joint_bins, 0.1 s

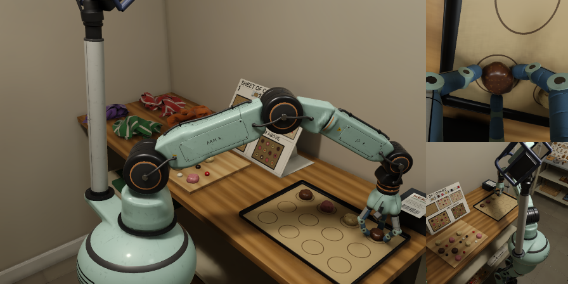R joints 37 56 60 5 59 -117, 508 -395 22, -1 1 -100, 21 98 1, 43, tips 0 -30 146, 26 15 146, -25 14 146. Torso joints 289. Base. Camera -448 -835 797, 55 71 -44, 78 -62 -2

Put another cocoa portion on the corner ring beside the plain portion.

127 119 136 128 128 129 116 128 129 129 128 128 129 129 127 129 128 128 128 128
